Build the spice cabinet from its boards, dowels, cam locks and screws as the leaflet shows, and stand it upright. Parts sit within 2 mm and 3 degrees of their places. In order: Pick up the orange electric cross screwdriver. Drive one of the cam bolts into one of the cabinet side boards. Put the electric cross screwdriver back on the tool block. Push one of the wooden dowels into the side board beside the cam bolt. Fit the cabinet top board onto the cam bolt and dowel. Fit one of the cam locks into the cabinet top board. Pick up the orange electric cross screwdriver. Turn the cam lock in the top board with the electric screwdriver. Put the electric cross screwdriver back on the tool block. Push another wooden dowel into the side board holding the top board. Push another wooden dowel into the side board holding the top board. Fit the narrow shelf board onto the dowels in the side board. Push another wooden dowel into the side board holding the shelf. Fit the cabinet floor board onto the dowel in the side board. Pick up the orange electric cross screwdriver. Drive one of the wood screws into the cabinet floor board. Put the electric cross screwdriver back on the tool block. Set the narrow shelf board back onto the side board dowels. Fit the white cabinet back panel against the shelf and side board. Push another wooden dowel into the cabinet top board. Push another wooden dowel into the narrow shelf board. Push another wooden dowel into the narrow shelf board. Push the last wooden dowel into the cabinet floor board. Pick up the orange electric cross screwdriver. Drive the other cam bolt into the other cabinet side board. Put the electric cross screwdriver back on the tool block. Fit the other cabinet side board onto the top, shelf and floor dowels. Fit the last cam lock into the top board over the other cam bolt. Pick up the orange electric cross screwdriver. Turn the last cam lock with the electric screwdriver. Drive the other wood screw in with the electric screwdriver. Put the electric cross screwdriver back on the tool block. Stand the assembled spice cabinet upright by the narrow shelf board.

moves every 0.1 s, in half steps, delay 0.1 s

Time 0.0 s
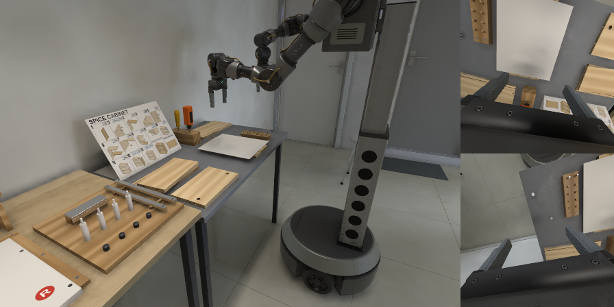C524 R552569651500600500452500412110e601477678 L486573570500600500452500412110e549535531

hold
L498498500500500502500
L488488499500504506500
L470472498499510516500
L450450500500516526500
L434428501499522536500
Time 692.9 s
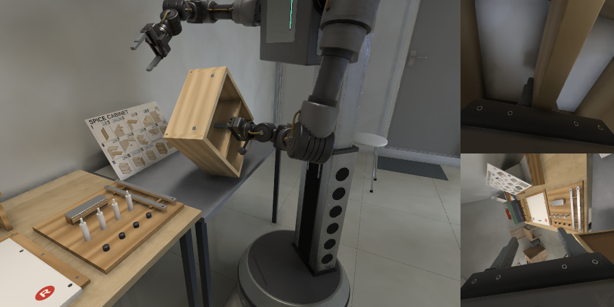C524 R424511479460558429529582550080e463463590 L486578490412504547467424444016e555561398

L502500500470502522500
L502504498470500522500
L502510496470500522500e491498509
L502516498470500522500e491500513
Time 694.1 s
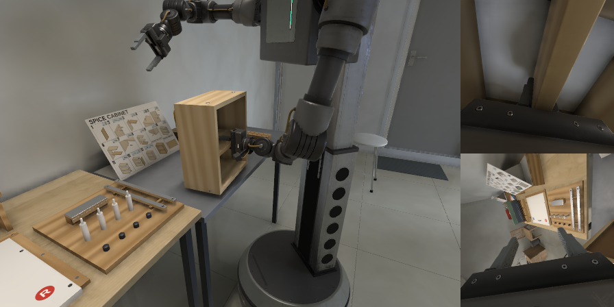C524 R424511479460558429529582550080e463463590 L486592489412502547498400501016e552561404

hold
L506504502505510508500
L510516503505516510500
L508522503501512508500
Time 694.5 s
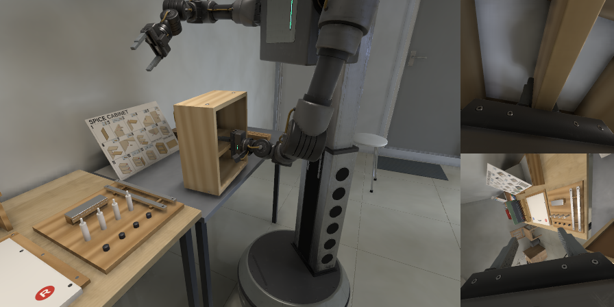C524 R424511479460558429529582550080e463463590 L486594490414499551500400498016e552561403

L504520502496502504529
hold
L506506500502500504500
hold
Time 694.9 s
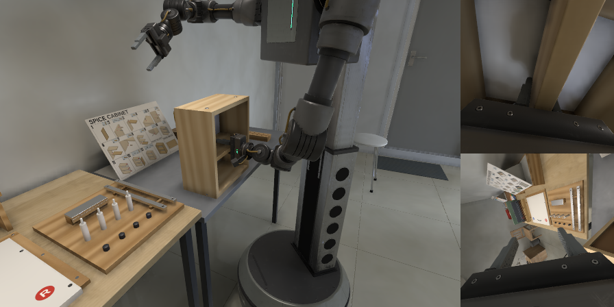C524 R425511479459558429529582550080e463463590 L486596490416499554501400500029e552561403

L502506498
hold
hold
hold
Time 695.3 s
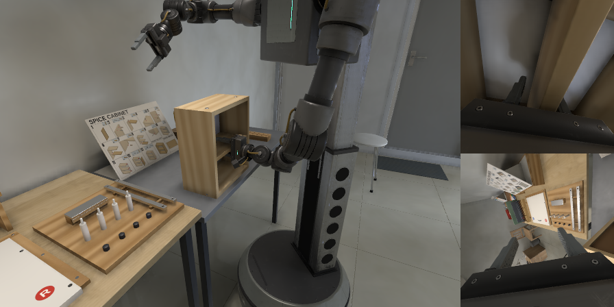C524 R424511479459558429529582550080e463463590 L487597490416498554502400499045e553561404

L508500495
L536502477
L571502454
L590502441
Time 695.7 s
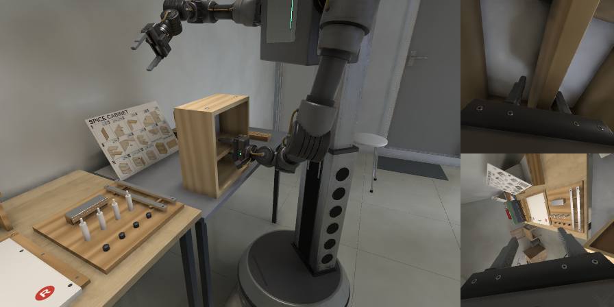C524 R424511480459558429529582550080e463463590 L491598487416498554502400499045e554562403

L594502439
L590502443e564498447
L577502452
L546500470
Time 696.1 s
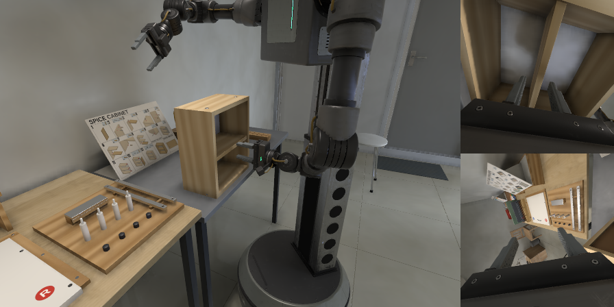C524 R425511479459558429529582550080e463463590 L510598475416498554501400499045e566562390

L517500489
hold
hold
hold
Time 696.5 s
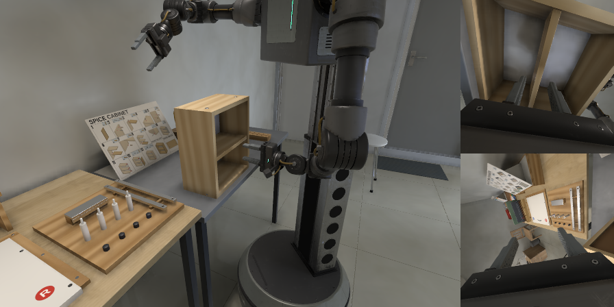C524 R424511479459558429529582550080e463463590 L514598472416498554502400499045e571561387

hold
hold
hold
hold
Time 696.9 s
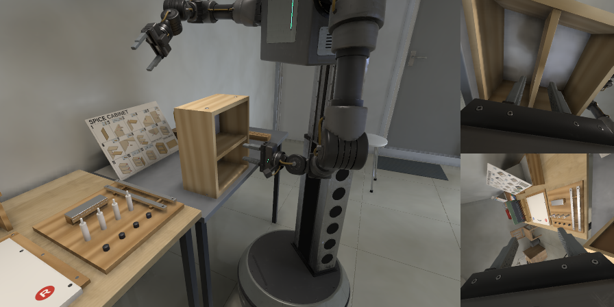C524 R424511479459558429529582550080e463463590 L514598472416498554502400499045e571561387

hold
hold
hold
hold
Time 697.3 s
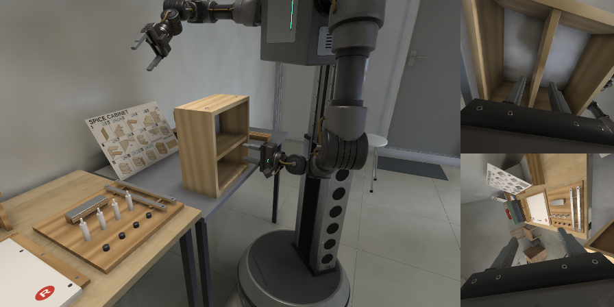C524 R424511479459558429529582550080e463463590 L514598472416498554502400499045e571561387

done
